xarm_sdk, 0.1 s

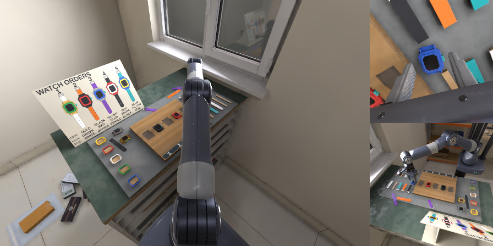R 530 -474 914, 0 1 -100, -20 -98 -1, 52. Base. Head -43 46. Camera -1 97 1530, 50 -47 -72, -69 -73 0
arm.set_servo_cartesian([530.0, -473.7, 914.1, -179.6, 0.0, -11.6])
arm.set_gripper_position(403)
base.move(0.0, 0.0, 0.0)
head.move(-43.5, 46.3)

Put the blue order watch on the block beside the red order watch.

arm.set_servo_cartesian([528.8, -473.8, 892.0, -179.6, 0.1, -12.8])
